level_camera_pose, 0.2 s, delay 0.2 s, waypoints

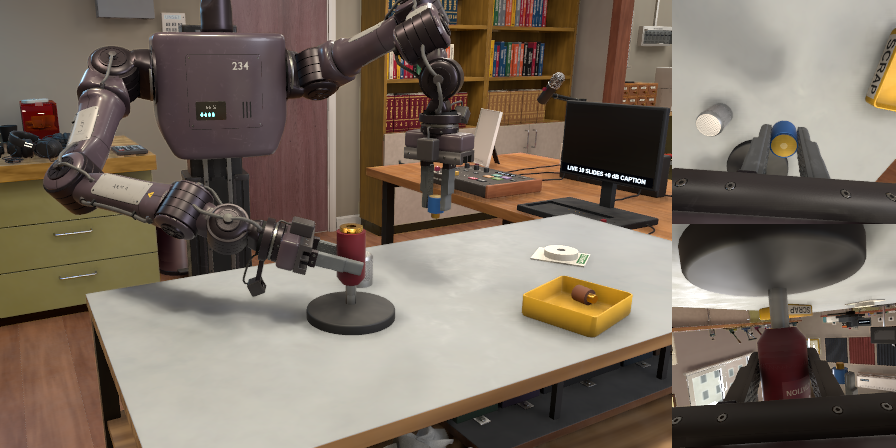R 29 318 935, 97 26 -1, 1 0 100, 46. L 174 243 1037, 0 100 0, 76 0 -65, 26. Base. Camera 1212, 0 26 96, 100 0 0
R507579484597526499501500600046 L543561509500600500576500435026 B500500500

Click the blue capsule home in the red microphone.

R507580484597526499501500600038 L524555496500600499576499435018
